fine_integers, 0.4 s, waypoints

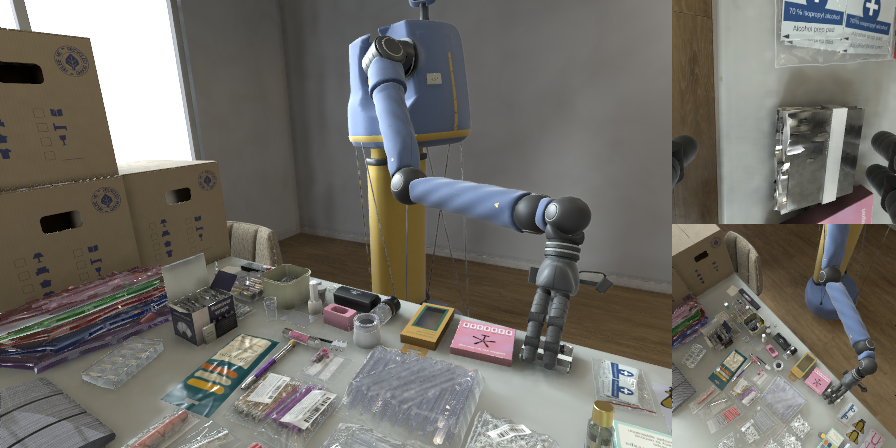R 951 -570 -2, 15 -40 -91, 32 -85 42, 145, tips 0 -84 177, 15 83 178, -15 83 178. Camera 1287 -1219 444, -83 49 -26, 53 85 -6
95083,-57037,-175,26654,4835,1075,14500,0,-8448,17668,1517,8301,17774,-1517,8302,17774

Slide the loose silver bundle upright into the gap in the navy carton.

94331,-55113,-1035,26634,4842,1124,12824,0,-7249,17902,1517,7302,18004,-1517,7302,18004
